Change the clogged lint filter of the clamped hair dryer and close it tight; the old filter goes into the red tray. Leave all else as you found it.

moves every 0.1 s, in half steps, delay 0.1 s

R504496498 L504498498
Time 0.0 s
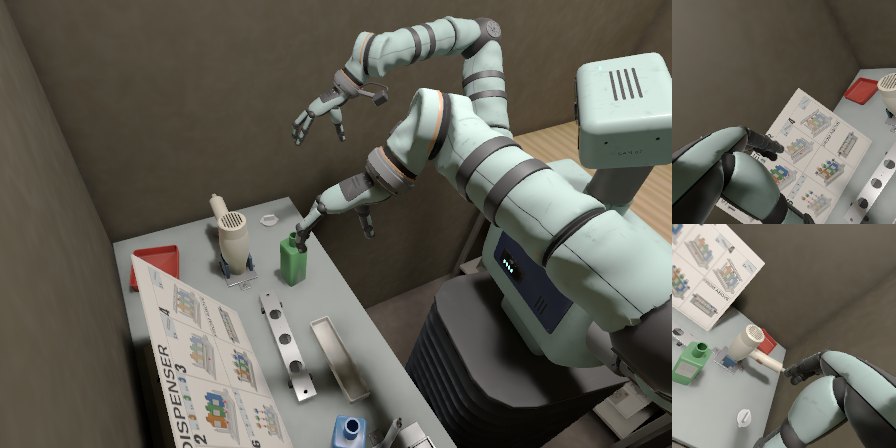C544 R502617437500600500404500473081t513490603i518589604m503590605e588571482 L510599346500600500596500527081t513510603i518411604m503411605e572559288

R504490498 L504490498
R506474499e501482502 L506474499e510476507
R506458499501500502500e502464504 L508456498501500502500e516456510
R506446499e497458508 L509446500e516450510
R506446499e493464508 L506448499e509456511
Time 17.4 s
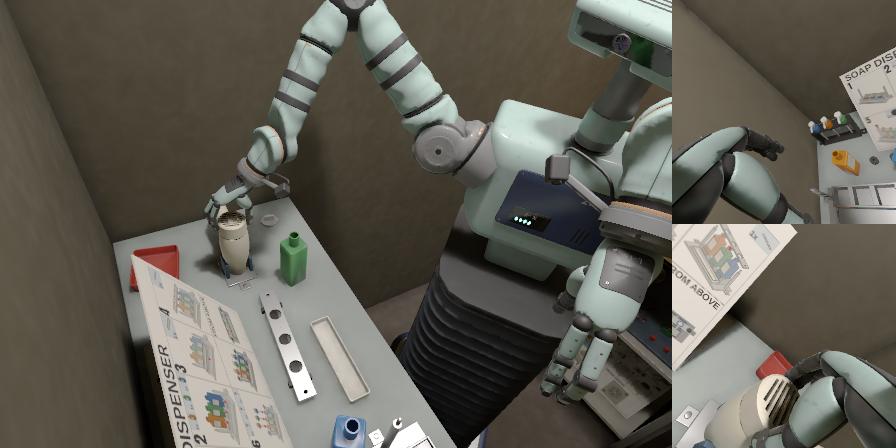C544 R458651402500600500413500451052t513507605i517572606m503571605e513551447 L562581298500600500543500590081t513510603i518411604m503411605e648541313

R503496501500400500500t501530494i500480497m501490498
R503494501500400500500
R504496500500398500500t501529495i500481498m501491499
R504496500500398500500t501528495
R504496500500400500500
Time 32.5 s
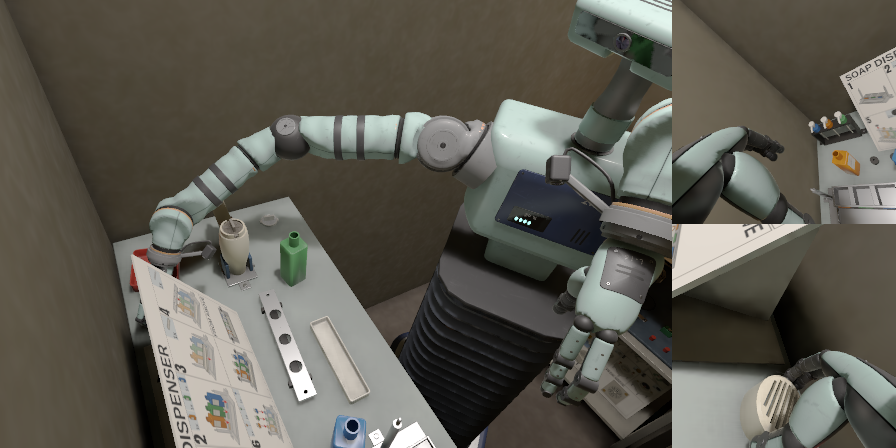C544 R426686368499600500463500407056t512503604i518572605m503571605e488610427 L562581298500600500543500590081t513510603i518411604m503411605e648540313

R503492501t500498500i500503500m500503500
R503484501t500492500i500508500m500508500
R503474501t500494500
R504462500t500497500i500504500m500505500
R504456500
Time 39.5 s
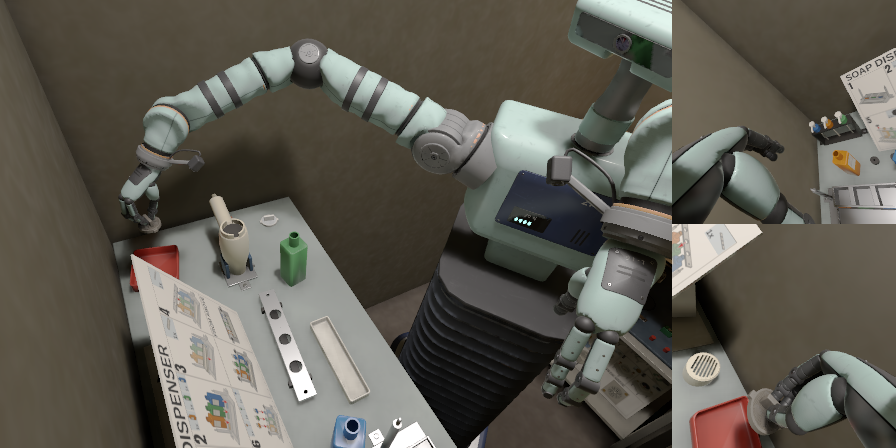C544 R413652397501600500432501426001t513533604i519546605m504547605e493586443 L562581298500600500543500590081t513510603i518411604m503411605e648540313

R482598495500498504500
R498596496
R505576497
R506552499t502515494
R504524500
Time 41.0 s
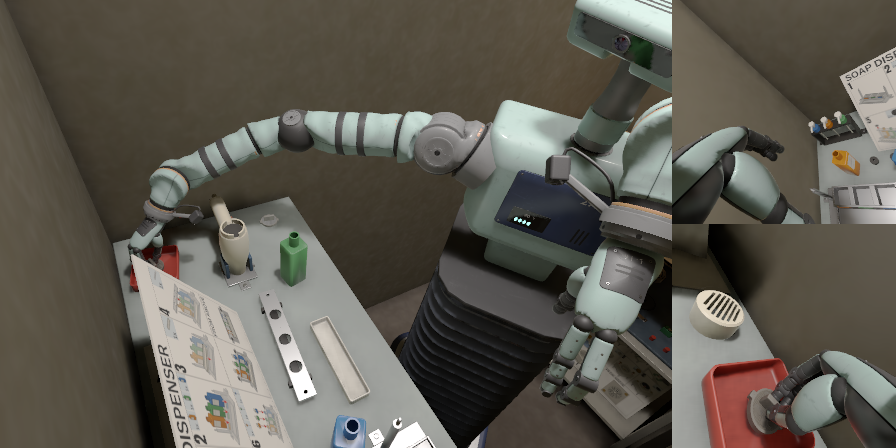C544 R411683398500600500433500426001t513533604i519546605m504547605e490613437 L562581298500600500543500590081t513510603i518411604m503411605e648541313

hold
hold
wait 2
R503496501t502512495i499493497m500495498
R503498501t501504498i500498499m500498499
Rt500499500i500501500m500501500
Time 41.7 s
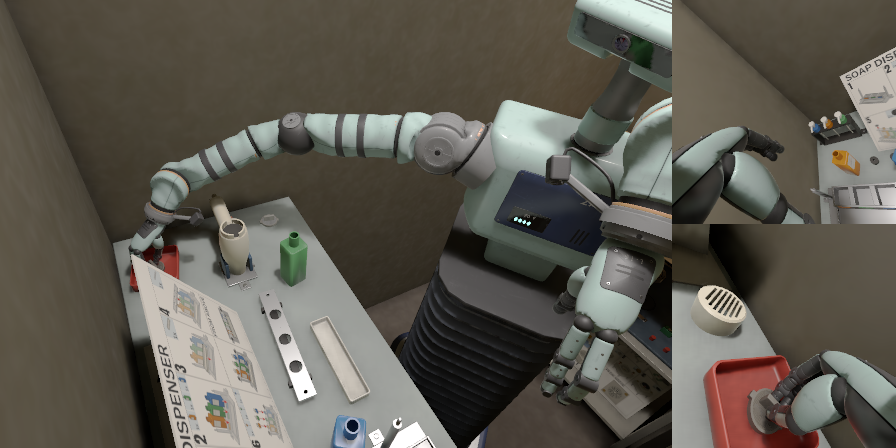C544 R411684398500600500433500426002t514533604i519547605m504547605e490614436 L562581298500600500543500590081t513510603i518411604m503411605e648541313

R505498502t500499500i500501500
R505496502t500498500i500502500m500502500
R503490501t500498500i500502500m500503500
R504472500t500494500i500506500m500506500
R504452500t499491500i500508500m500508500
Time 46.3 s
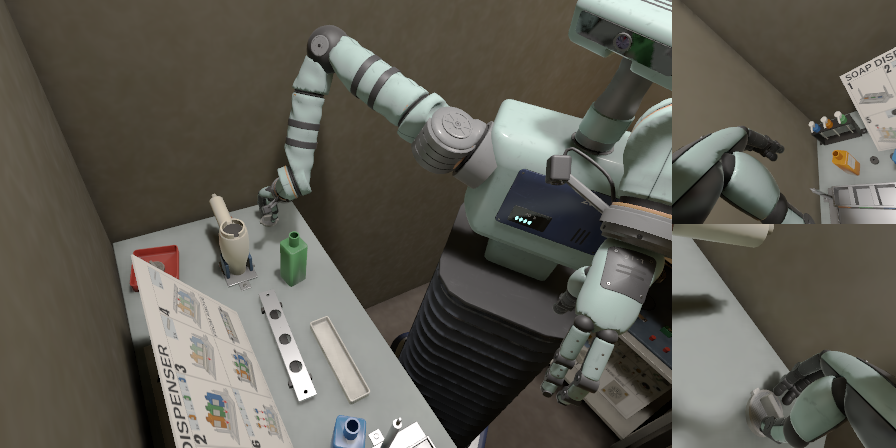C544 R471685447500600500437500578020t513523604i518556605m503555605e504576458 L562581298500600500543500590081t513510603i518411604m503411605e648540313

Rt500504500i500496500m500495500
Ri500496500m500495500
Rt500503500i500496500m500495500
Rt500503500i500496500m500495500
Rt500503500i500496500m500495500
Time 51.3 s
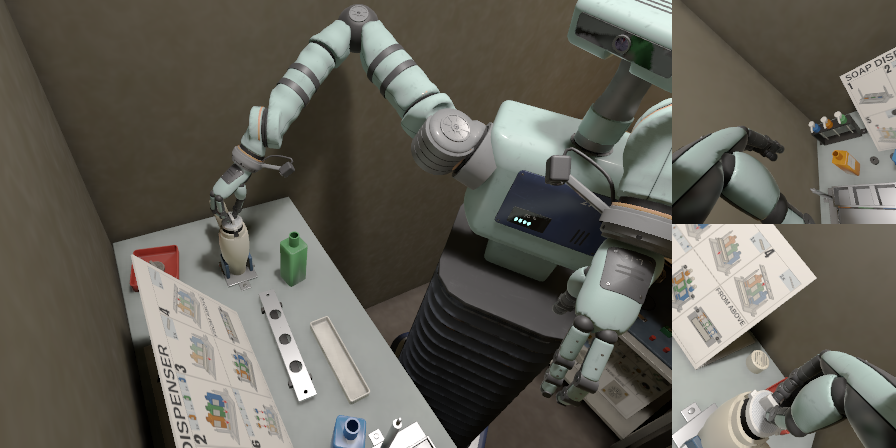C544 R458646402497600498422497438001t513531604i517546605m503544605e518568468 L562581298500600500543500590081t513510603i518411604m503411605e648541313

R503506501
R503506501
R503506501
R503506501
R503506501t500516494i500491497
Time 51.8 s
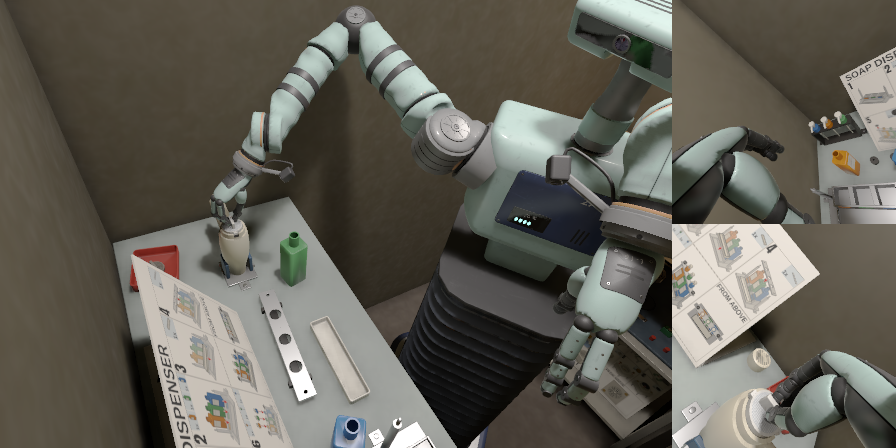C544 R458649402497600498422497438001t513531604i517546605m503544605e517568467 L562581298500600500543500590081t513510603i518411604m503411605e648541313

R503506501
R503506501
hold
hold
Rt500512496i499494498m501495498
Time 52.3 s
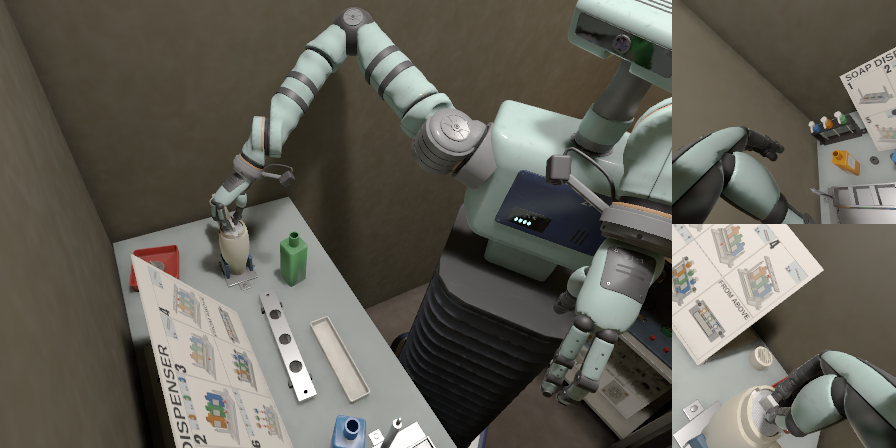C544 R458651402497600498422497438001t512531604i518546606m503544606e516569467 L562581298500600500543500590081t513510603i518411604m503411605e648541313

R503496501t500504499i500498499m500498499
Rt500499500i500501500m500501500
R503496501t500499500i500501500
R503494501t500498500i500502500m500502500
R503490501t500498500i500502500m500503500
R503486501t500495500i500506500m500507500
R504480500t500493500i500508500m500510500
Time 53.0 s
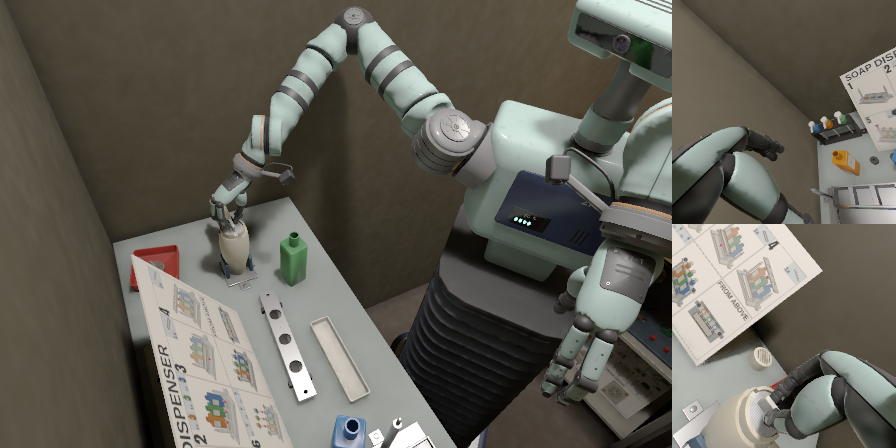C544 R458649402497600498422497438009t512527605i518549606m503548606e516568467 L562581298500600500543500590081t513510603i518411604m503411605e648541313

R504472500t500496500
R503470501
R503474501i500501500
R503480501
R503488501
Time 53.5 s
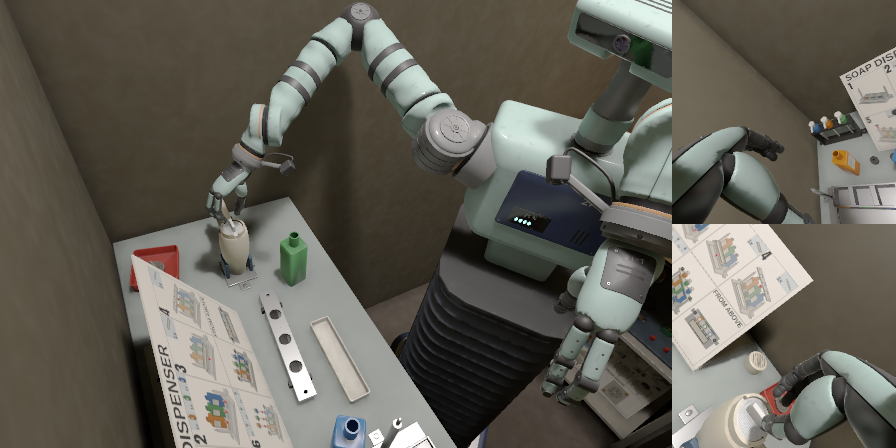C544 R458643402497600498422497438020t512523605i518556606m503556606e519566468 L562581298500600500543500590081t513510603i518411604m503411605e648541313

hold
hold
R490496487500496500500t500498500i500502500m500501500
R476496471500490500500t500492500i500507500m500507500e467514482
R459496453502484499500t500487500i500513500m500512500e451522470
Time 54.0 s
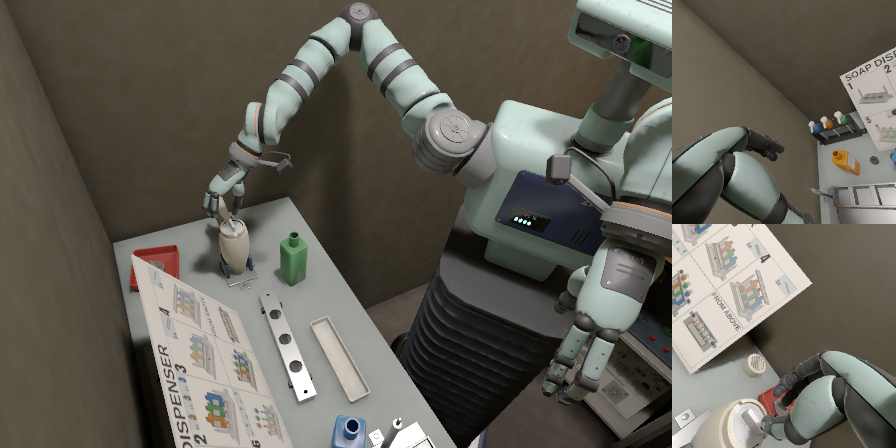C544 R454643398498600499425497434028t512519605i518559606m503560606e516568466 L562581298500600500543500590081t513510603i518411604m503411605e648541313

R446496439502480499500t500483500i500517500m500517500
R438498432500478500500t500482500i500518500m500517500
R434498429500476500500t500483499i500516499m500516499
R434498429501476502500
R437502430501476502500t500494500i500505500
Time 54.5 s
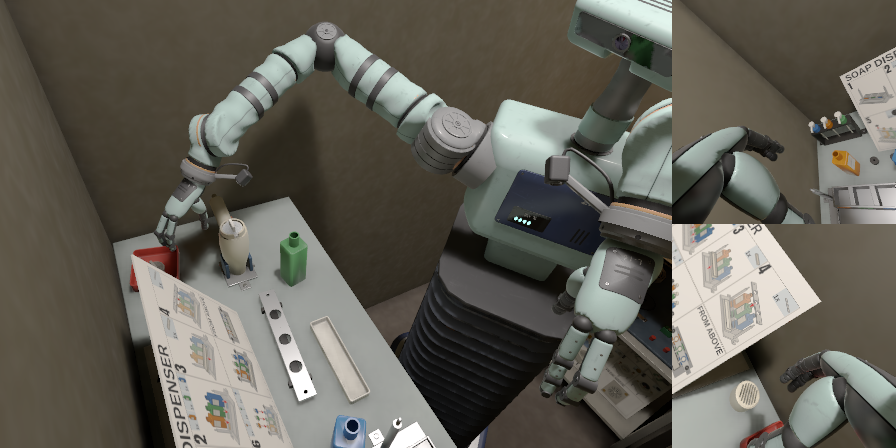C544 R435644379500600500441500419073t512497604i518582605m503582605e499574449 L562581298500600500543500590081t513510603i518411604m503411605e648540313

R444522435501476502500
R451548446501476502500
R468572464501480502500
R486588484499484503500
R497592497499488503500e482566471
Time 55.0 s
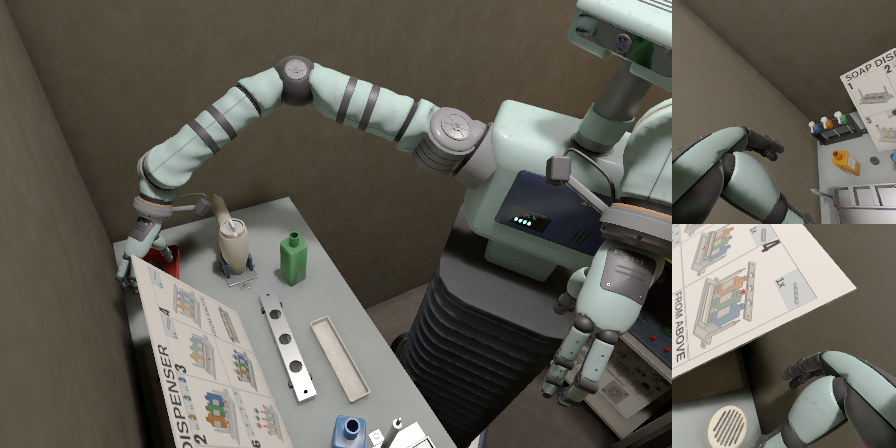C544 R426661367500600500459500409075t512496605i518583606m503583605e488584428 L562581298500600500543500590081t513510603i518411604m503411605e648540313

R502584504501490502500e488572483 Le496502500
R503564507500494500500e495556489
R504540505500496500500e497542493
R504518500e501524497
Re501508497
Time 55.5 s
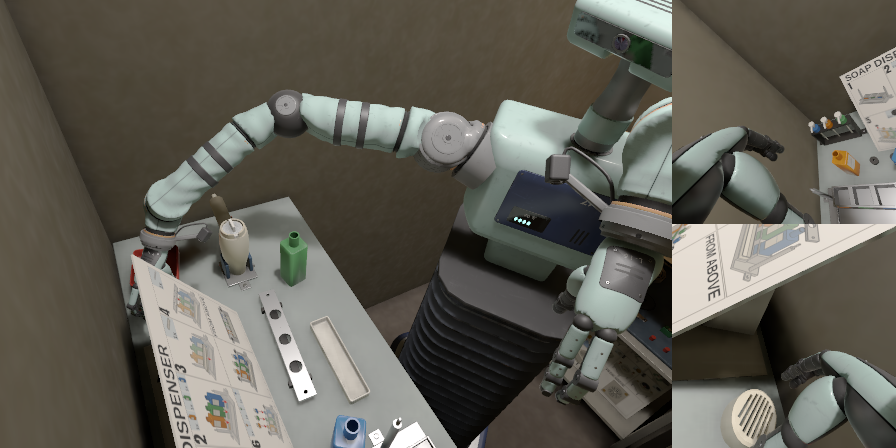C544 R426675368501600500463500407075t512496605i518583606m503583605e487597426 L562581298500600500543500590081t513510603i518411604m503411605e648540313

hold
R503496503
R503498503
R503510501
R503522501
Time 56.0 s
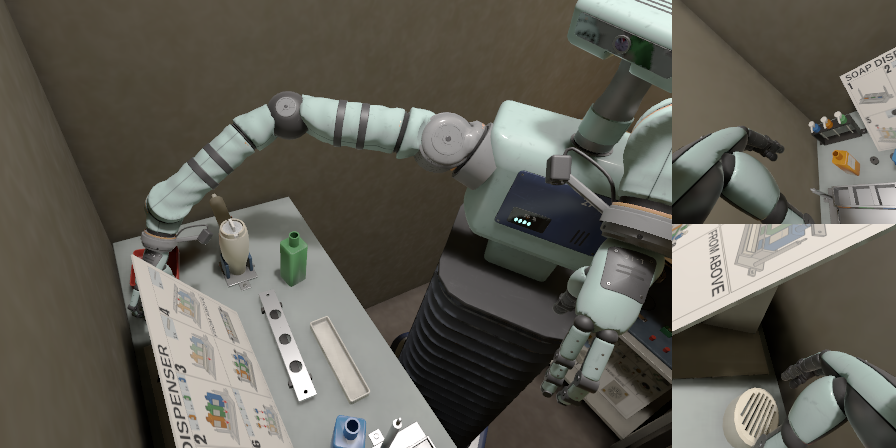C544 R426677368500600500463500407075t512496605i518583606m503583605e487598425 L562581298500600500543500590081t513510603i518411604m503411605e648540313

R503532501e499538494
R503536501e502542495
R503532501e500540491
R503522501e501532493
R505510502
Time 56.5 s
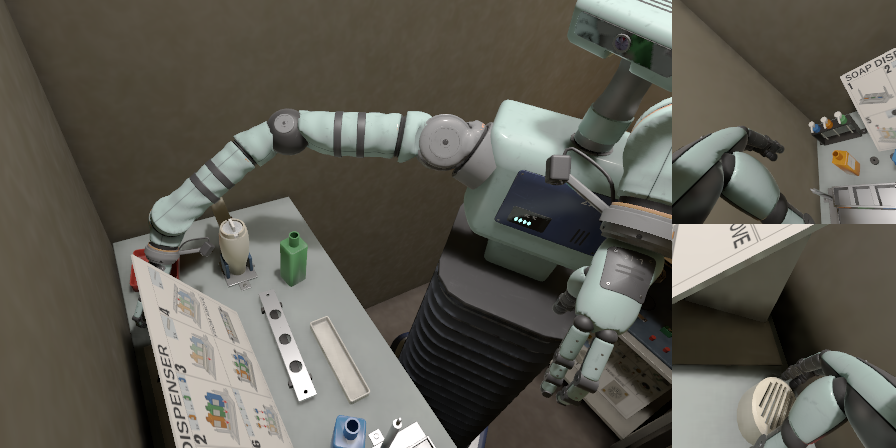C544 R426686368501600500463501407075t512496605i518583606m503583605e487607424 L562581298500600500543500590081t513510603i518411604m503411605e648540313

R505500502
R503496501
hold
hold
Rt501501499i500498499m500497500
Rt501507500i500493500m500491501
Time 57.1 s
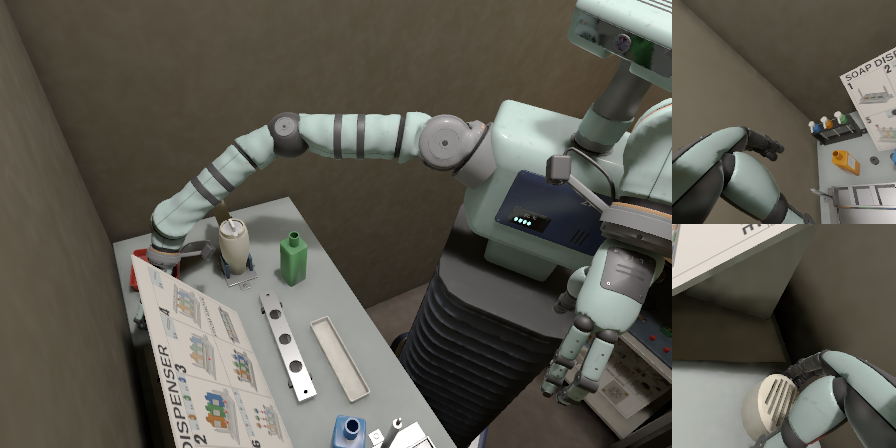C544 R426686368500600500463501407074t512496605i518583606m503582605e487607424 L562581298500600500543500590081t513510603i518411604m503411605e648540313

Rt500511500i500489500m500488501
Rt500511500i500488500m500488500
Rt500511500i500489500m500488500
Rt500499500i500501500m500500499
Rt500512500i499495500m501498499
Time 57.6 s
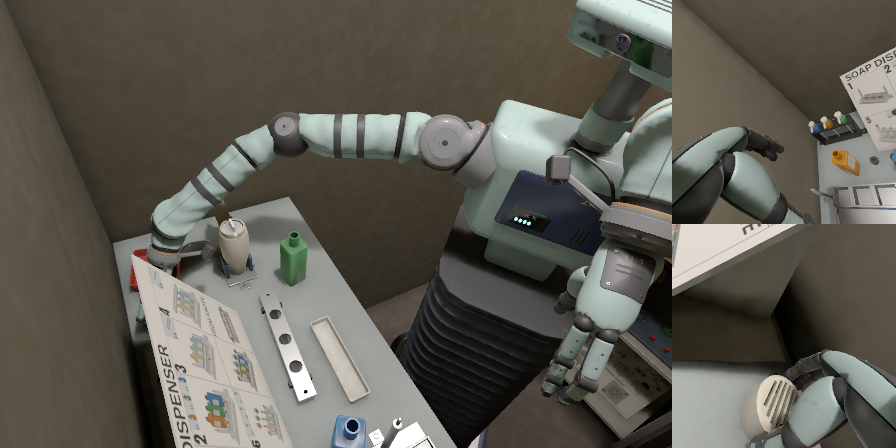C544 R426686368500600500463500407055t513504605i518571606m503570606e487607424 L562581298500600500543500590081t513510603i518411604m503411605e648540313

Rt501525497i499488499m501494498
R503492501t502533494i499480497m501490498
R503474503500502500500m500489498
R503452503500506500500t502532493i499478496m500486497
R504426500500512500500e504456527
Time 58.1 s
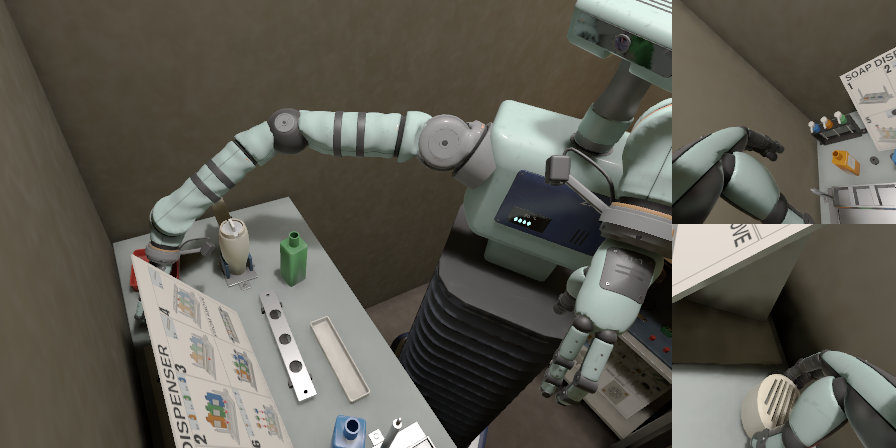C544 R426679368500600500460501408052t513507605i518571605m503571605e487603426 L562581298500600500543500590081t513510603i518411604m503411605e648540313

R504404500500520500500
R504392500500522500500
R504388500500524500500
R507388506499526498500
R515394513499526498500
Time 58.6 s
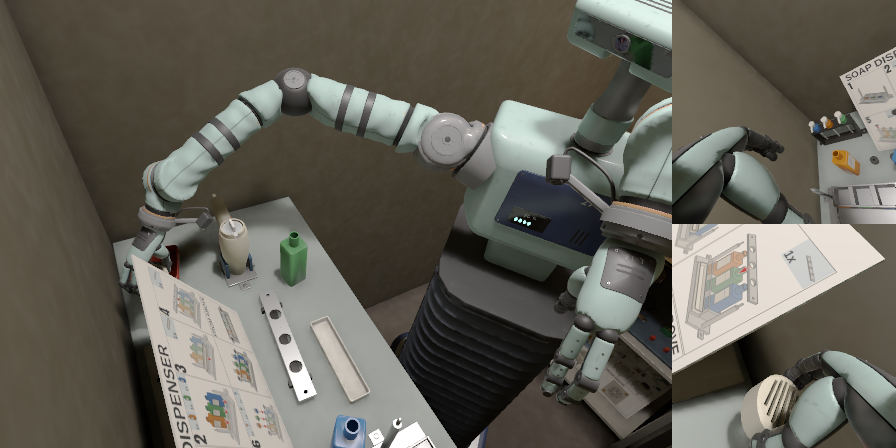C544 R427651369500600500440500420052t513506605i518571605m503570605e490585434 L562581298500600500543500590081t513510603i518411604m503411605e648541313

R536416534499528498500
R554442556500528500500
R570468571500526500500
R577488577499522498500i499480497m501488498
R578496579501522497500
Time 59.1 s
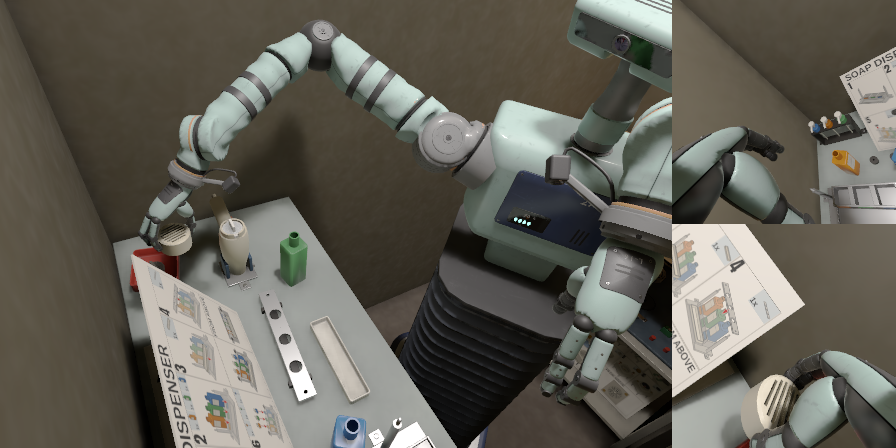C544 R440640384499600500424499435052t513506605i518571605m503570605e503567450 L562581298500600500543500590081t513510603i518411604m503411605e648541313

R576498580501522497500e562446540
R574500576501520497500
R568504566498518496500
R545516545501512497500
R523526522501506497500
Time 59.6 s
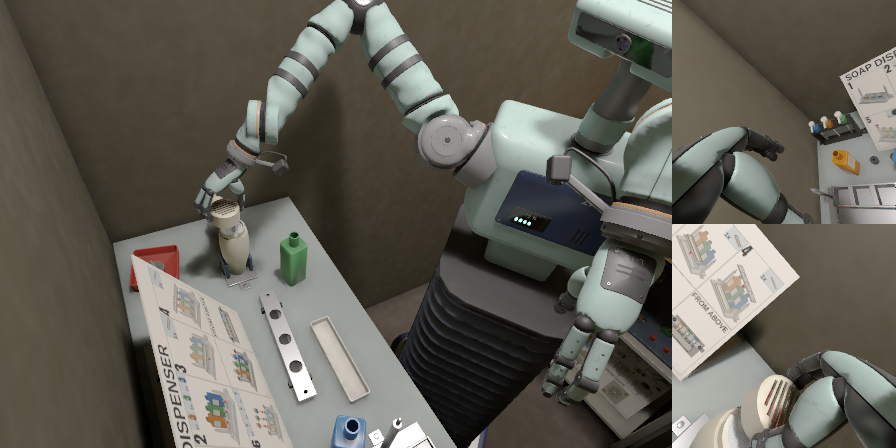C544 R458642402500600500414500449052t513506605i518571605m503570605e518554458 L562581298500600500543500590081t513510603i518411604m503411605e648541313

R510520507
hold
R503498501
hold
hold
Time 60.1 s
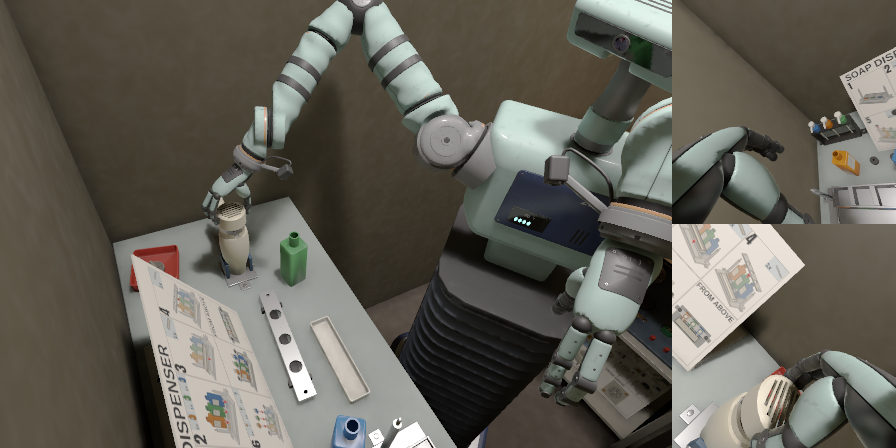C544 R458644402501600500414500450052t513506605i518571605m503570605e517555458 L562581298500600500543500590081t513510603i518411604m503411605e648541313

R503500501
R500506500499500498500
R500508500
R502508499
R503508501
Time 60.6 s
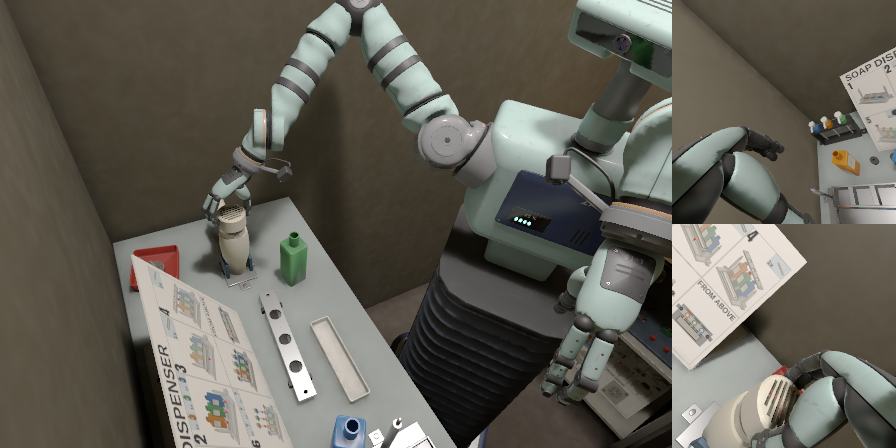C544 R458647402502600499414501450052t513506605i518571605m503570605e516556457 L562581298500600500543500590081t513510603i518411604m503411605e648541313

R503506501
R503506501
R503506501
R503506501
R503506501
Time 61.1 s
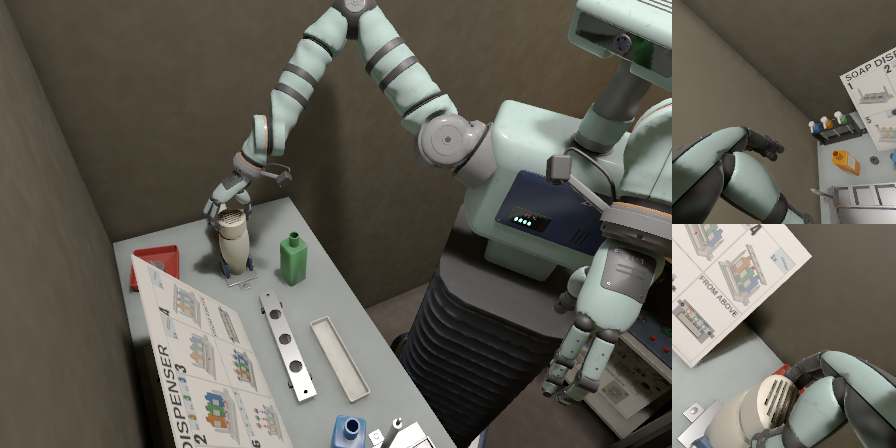C544 R458650402502600499414501450052t513506605i518571605m503570605e514558457 L562581298500600500543500590081t513510603i518411604m503411605e648541313

R504504500
hold
hold
R503498501
Re495494489
Re495482476
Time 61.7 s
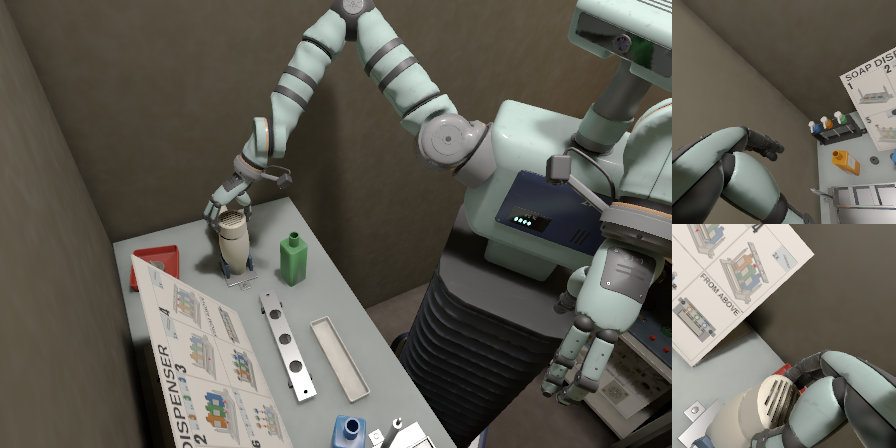C544 R458650402502600499413501450052t513506605i518571605m503570605e514558457 L562581298500600500543500590081t513510603i518411604m503411605e648541313

Re495476469
Re496478467
Re497480469
Re497484470
Re497486475
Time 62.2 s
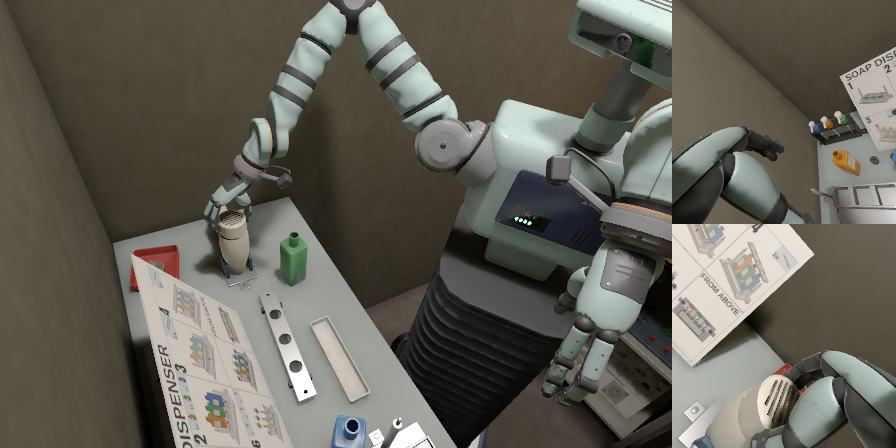C544 R458650402501600499414501450052t513506605i518571605m503570605e513552448 L562581298500600500543500590081t513510603i518411604m503411605e648541313

Rt501533493e496490478
R503498501500504500500
R503498501500514500500e497496488
R503498503500528500500
R503498503501548502500
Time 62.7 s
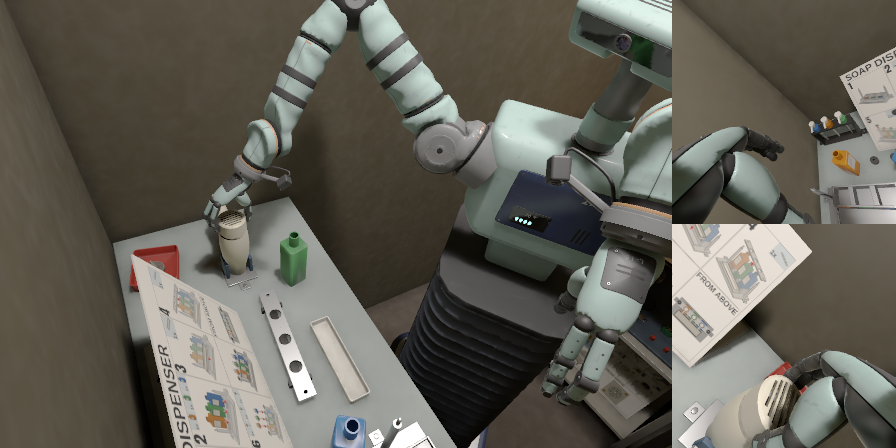C544 R458650402502600499410501456052t511506604i518571605m503570605e513549444 L562581298500600500543500590081t513510603i518411604m503411605e648540313

R501498502501566502500
R501498502500582500500
R502500504500594500500
R502500504500598500500e466528474
R502500504500598500500
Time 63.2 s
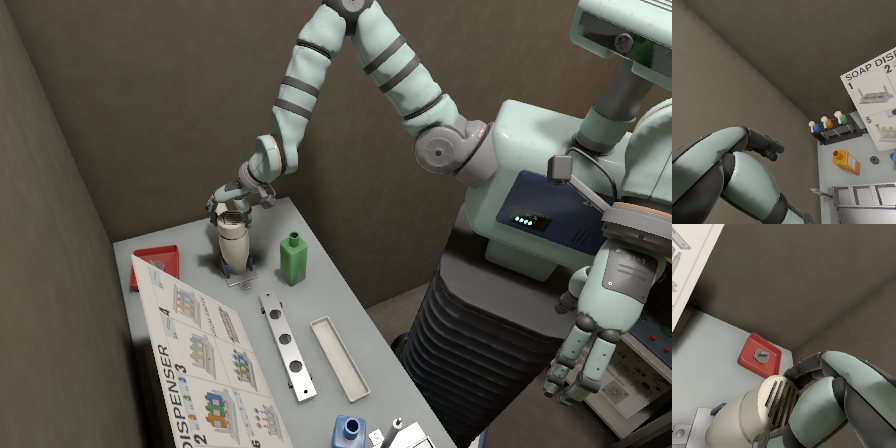C544 R458650402500600498404501527052t511506604i518571605m503570605e507552438 L562581298500600500543500590081t513510603i518411604m503411605e647541313

R502500504500596500500e460542474
R502500504500594500500t504533493
R503498505502592499500e471530461
R503498507501584497500e497488411
R503500503500552500500e508478417
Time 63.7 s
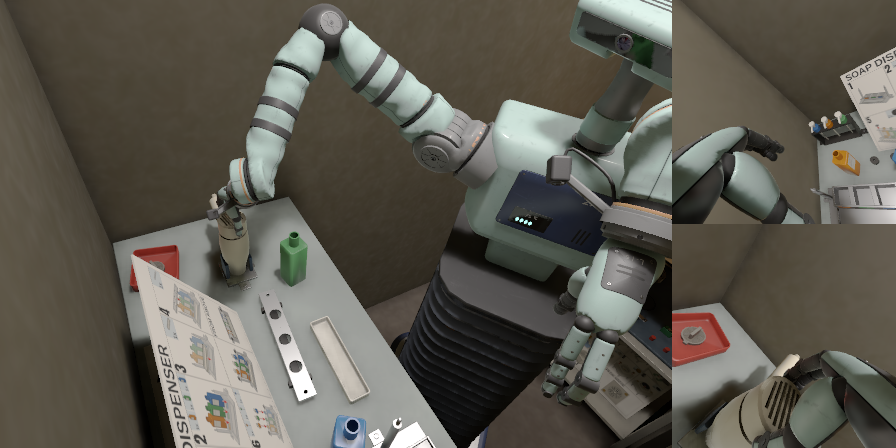C544 R458650403499600499466501594052t511504604i518569605m503568605e501558426 L562581298500600500543500590081t513510603i518411604m503411605e647540313

R504498498500520500500t504535494i499483498m501492499
hold
Rt505534493i499481497m501489498
R501496502500500500500
hold
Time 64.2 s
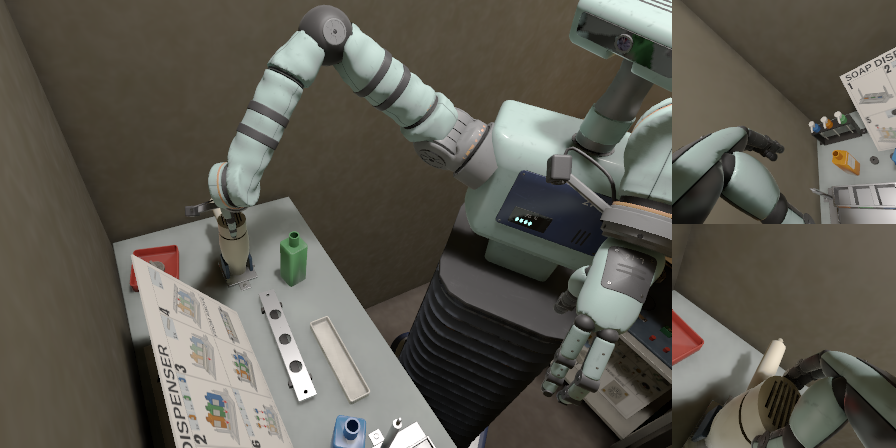C544 R458650402499600499475500597052t511505604i518570605m503570605e501557421 L562581298500600500543500590081t513510603i518411604m503411605e647540313

hold
hold
R503498501500498500500t505530495i499483497m501490498
R504500500500496500500t502514499i499492499m500495499
R504500500499494498500t499500500i500501500m500501500
